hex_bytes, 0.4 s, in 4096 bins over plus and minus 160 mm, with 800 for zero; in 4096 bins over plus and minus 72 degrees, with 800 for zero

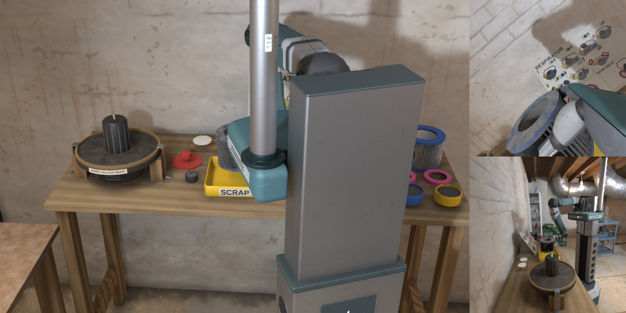R 7 811 1550, -83 18 54, 54 0 84, 96, tips 15 -17 119, 21 119 115, 4 120 116. Camera 968, -1 49 87, 100 2 0

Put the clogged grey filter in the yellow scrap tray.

7B580B8057F6802801000800800800800800800800800800
